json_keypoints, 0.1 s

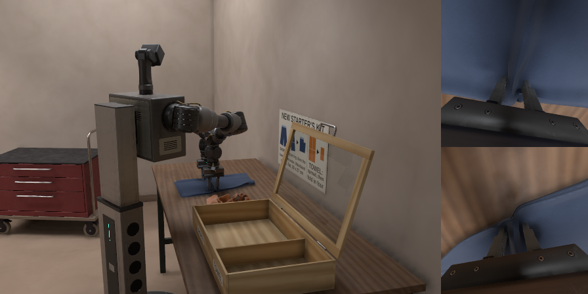R 468 19 16, 0 0 -100, -87 50 0, 33. L 563 183 16, 0 0 -100, -87 50 0, 33. Base. Camera -948 -1541 717, 67 71 -22, 73 -69 -1
{"right": {"points": [468.0, 18.9, 136.2, 491.2, 5.9, 16.2, 444.8, 32.4, 16.2]}, "left": {"points": [562.8, 183.0, 136.3, 539.8, 196.3, 16.3, 585.9, 169.9, 16.3]}, "base": [0.0, 0.0, 0.000]}

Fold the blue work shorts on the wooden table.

{"right": {"points": [468.0, 18.0, 131.0, 486.8, 7.4, 11.0, 449.1, 29.0, 11.1]}, "left": {"points": [563.0, 183.1, 131.1, 544.3, 193.9, 11.1, 581.7, 172.5, 11.1]}, "base": [-0.1, 0.0, 0.000]}
